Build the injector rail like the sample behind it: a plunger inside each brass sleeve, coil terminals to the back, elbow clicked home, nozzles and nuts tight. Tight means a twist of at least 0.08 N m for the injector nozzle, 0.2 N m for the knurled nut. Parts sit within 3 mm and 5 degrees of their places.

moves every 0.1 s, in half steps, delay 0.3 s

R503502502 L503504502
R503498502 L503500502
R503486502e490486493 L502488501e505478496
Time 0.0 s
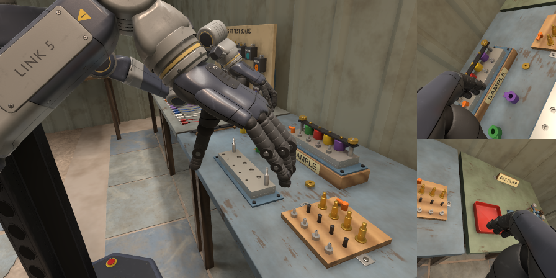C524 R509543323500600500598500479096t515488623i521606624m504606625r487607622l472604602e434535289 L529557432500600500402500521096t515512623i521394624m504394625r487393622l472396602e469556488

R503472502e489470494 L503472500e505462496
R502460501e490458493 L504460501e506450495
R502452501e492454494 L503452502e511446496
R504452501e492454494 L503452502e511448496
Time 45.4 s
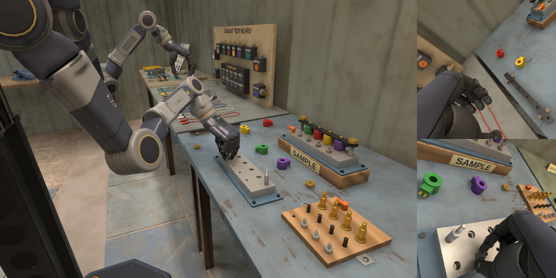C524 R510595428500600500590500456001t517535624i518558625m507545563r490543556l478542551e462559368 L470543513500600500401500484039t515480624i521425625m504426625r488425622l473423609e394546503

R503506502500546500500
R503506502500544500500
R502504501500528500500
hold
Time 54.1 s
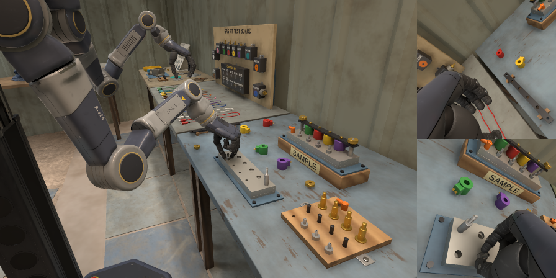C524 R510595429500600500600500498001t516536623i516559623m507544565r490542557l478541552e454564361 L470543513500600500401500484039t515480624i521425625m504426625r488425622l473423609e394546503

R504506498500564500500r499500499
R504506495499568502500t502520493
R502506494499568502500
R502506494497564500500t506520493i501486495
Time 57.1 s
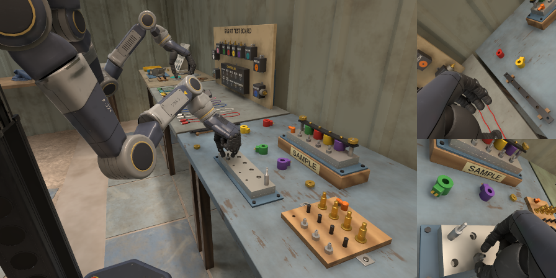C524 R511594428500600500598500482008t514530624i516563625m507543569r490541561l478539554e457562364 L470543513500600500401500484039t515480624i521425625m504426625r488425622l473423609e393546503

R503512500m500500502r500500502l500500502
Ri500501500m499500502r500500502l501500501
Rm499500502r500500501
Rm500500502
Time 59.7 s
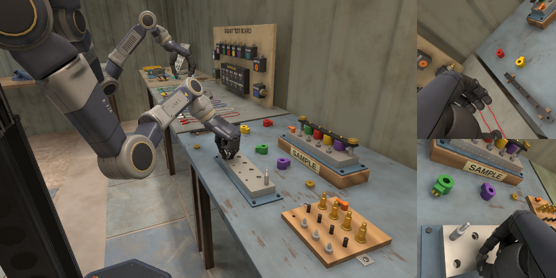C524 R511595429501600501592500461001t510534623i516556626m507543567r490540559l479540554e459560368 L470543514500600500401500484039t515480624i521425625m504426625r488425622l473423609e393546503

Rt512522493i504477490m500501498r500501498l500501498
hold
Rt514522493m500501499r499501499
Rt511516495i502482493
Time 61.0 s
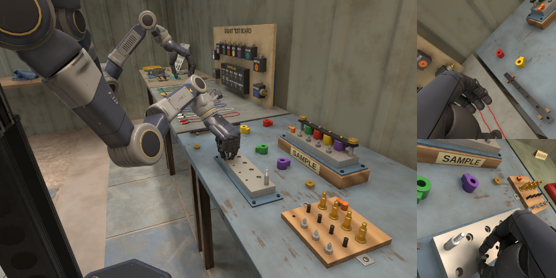C524 R511595428500600500584500445006t508530623i517559625m507544564r490541557l478541551e461558373 L470543513500600500401500484039t515480624i521425625m504426625r488425622l473423609e393546503

Ri499499500l501499504
Rt503510498i502492499r500500504l500500502
Rt503522493i503479494m500501499r500501500l500501499
R504498501t503527490i504475491m500500497r500500497l501500497
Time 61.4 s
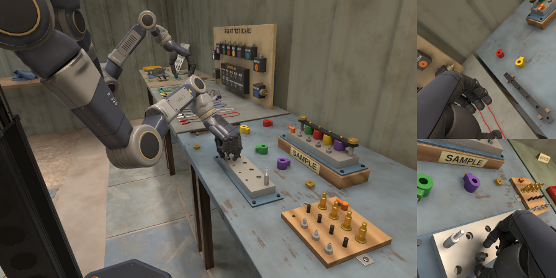C524 R511595428500600500584500446014t513528624i514570625m506543571r490540562l479539557e461558372 L470543513500600500401500484039t515480624i521425625m504426625r488425622l473423609e393546503

R506482499t502521492i502484494r500500497l501500497
R512458487500492500500t502513496i501493498m500500497r500500497l501501498
R524432468501480498500t501500500i499505502m500500497r500500497l500500498
R539432437500466500500t501491503i498510504m500500497l500500498e490518440
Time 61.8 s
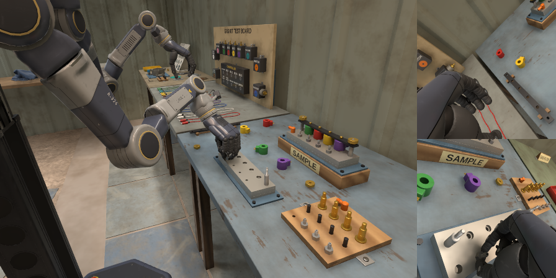C524 R510594428500600500585500447000t514538622i517556622m506543571r491540562l479539556e461558373 L470543514500600500401500484039t515480624i521425625m504426625r488425622l473423609e393546503

R552452406500448500500t500486504i498511504m500500506r500500505l500499504e467528416
R562474386502434501500t500488503
R563492378500430500500r499501505
R566502377498428499500r499500502
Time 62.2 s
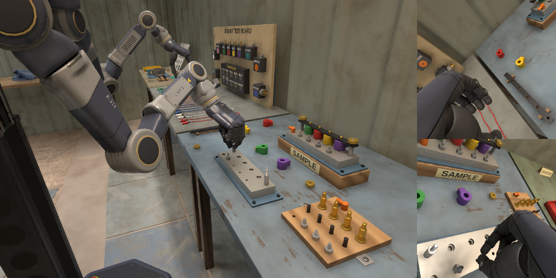C524 R516581418500600500593500464000t515537622i516560624m506543567r491540559l479539554e460561362 L470543514500600500401500484039t515480624i521425625m504426625r488425622l473423609e394546503

R566504377498428499500r500500501l500500501
R568508378498430499500r500500501
R569520377498428499500
R565536382501430498500
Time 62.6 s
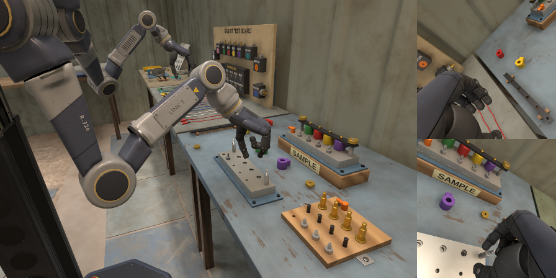C524 R529578392499600500599501516011t515528625i515566626m506543574r490540565l479539559e450565350 L470543513500600500401500484039t515480624i521425625m504426625r488425622l473423609e393546503

R557556393501438498500
R545562416500452497500
R527552450498470499500
R514532478500486500500
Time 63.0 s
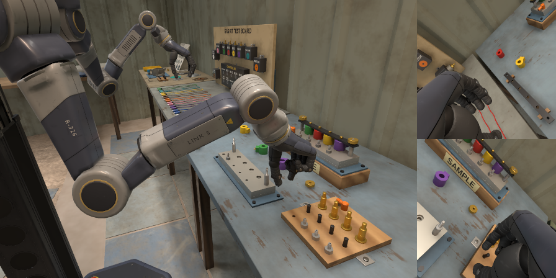C524 R543583366499600500578500562012t515528625i515566626m506543574r490540566l479539560e459562342 L470543514500600500401500484039t515480624i521425625m504426625r488425622l473423609e393546503

R508516493500494500500
hold
hold
R506514499
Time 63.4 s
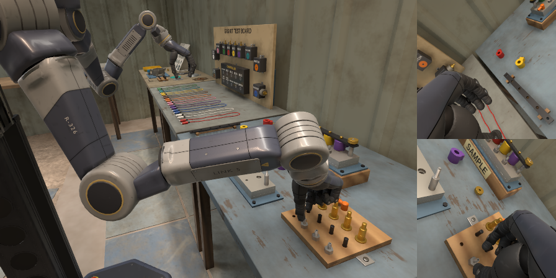C524 R548592356500600500565500576012t515528625i515566626m506543574r490540566l479539560e463559339 L470543513500600500401500484039t515480624i521425625m504426625r488425622l473423609e393546503

R507526498
R504530498
R503528500
R503522500
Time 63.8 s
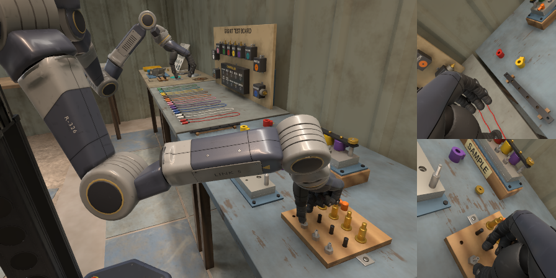C524 R548594356500600500564500576012t515528625i515566626m506543574r490540566l479539560e463560339 L470543513500600500401500484039t515480624i521425625m504426625r488425622l473423609e393546503

R504518501
hold
hold
R504504498
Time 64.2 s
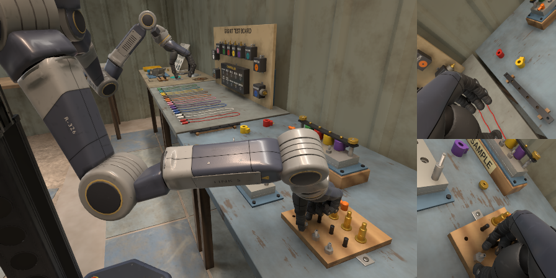C524 R548598356500600500564500576012t515528625i515566626m506543574r490540566l479539560e462560340 L470543513500600500401500484039t515480624i521425625m504426625r488425622l473423609e393546503

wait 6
Rt500506500i501494500
hold
Rt500506500i501494500
Rt500505500i501494500
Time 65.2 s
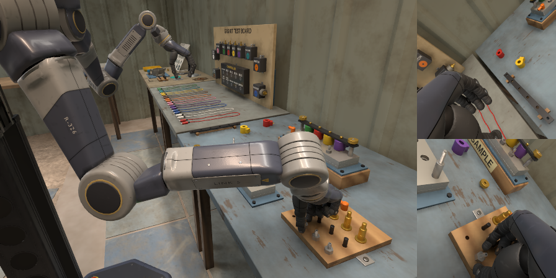C524 R548599356500600500565500576011t515529625i515565626m506543574r490540566l479539560e462560340 L470543513500600500401500484039t515480624i521425625m504426625r488425622l473423609e393546503

Rt500503500i500496500
Rt500506498i500494498m500500499r500500499
R504506498t501512495i502488495m500500497r500500497l500500498
Rt502517493i503484493l501500497
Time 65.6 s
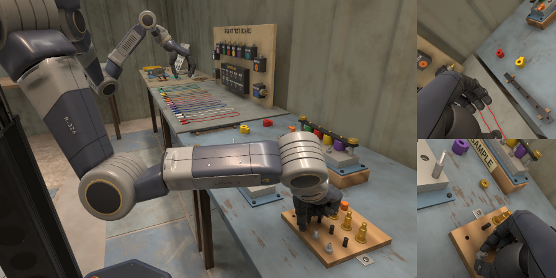C524 R548598356500600500565500576003t515533625i516559626m506543575r490540566l479539560e462560340 L470543513500600500401500484039t515480624i521425625m504426625r488425622l473423609e393546503

R506498499t502516494i503485494m500500497r500500497
R506486499t502516495m500500497r500500497l501501497
R503464502m500500497r500500497
R502440504500496500500i502485494m500500497r500500497l500500498
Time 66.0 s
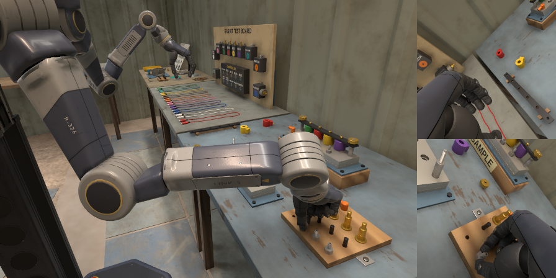C524 R548598356500600500565500576001t515535624i517558625m506544572r490540563l479539557e462560340 L470543513500600500401500484039t515480624i521425625m504426625r488425622l473423609e393546503

R493430520500480500500m500500497r500500497l500500498e505496486
R481434543500458500500
R467452568499434502500m500500497r500501498l500501498
R456474590499416502500
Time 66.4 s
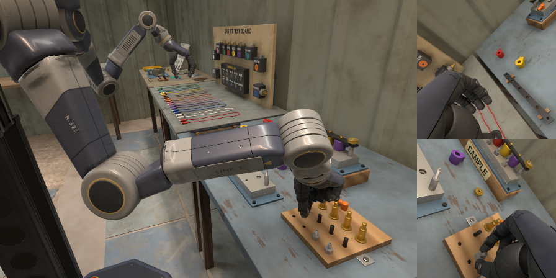C524 R547586358500600500560500580001t515535624i517558625m506544568r490540560l479539554e465558338 L470543513500600500401500484039t515480624i521425625m504426625r488425622l473423609e393546503

R452492599502406501500m500500497r500501498l500501498
R451502600502402501500
R451504600500402503500
R451504600500402503500m500501499r499501499l500501499
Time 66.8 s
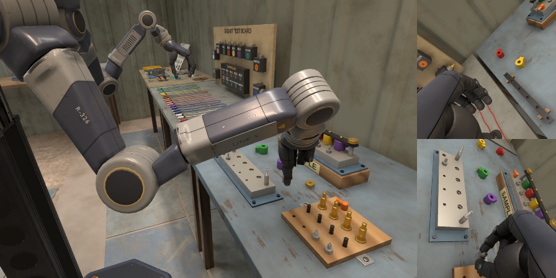C524 R538578376501600499505501600001t515535624i517558625m506544565r490541558l479540552e473554339 L470543513500600500401500484039t515480624i521425625m504426625r488425622l473423609e393546503

R451508600502404501500
R451512600502404501500
R453522597502408501500r500502500
R459538589502416501500
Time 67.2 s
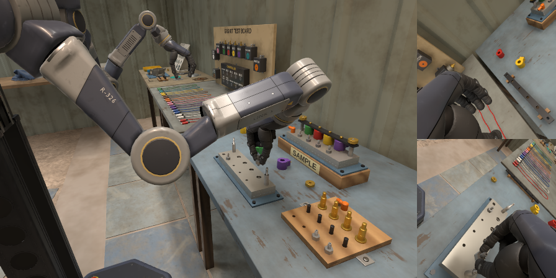C524 R526578397500600499437501577002t515535624i517558625m506545563r490541556l478541551e484547347 L470543513500600500401500484039t515480624i521425625m504426625r488425622l473423609e393546503

R470546567502434501500
R485540541500460500500
R496526519500482500500
hold
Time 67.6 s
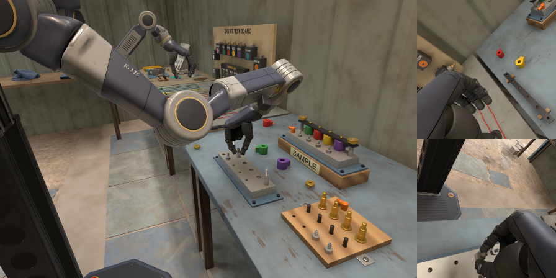C524 R516585416500600500403500526002t515535624i517558625m506545563r490543556l478542551e491539364 L470543514500600500401500484039t515480624i521425625m504426625r488425622l473423609e393546503

R507508500
hold
Rt503516495
R506510502
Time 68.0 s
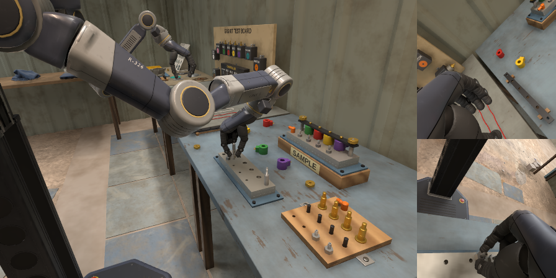C524 R514587418500600500402500518002t515535624i517558625m506545563r490543556l478542551e491537367 L470543513500600500401500484039t515480624i521425625m504426625r488425622l473423609e393546503

R506520505
R508526503
R508524503
R508520503
